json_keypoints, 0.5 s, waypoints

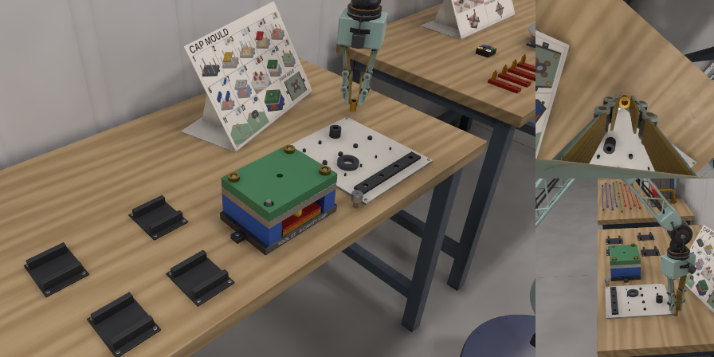R 63 -760 59, 0 0 -100, -50 87 0, 23. Camera 1166 99 780, -53 -60 -60, -75 66 0
{"arm": {"points": [62.3, -759.8, 178.9, 73.4, -778.6, 58.9, 51.7, -741.2, 58.9]}}

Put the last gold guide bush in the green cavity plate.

{"arm": {"points": [222.3, -688.9, 239.3, 227.3, -697.2, 119.3, 217.2, -679.9, 119.4]}}
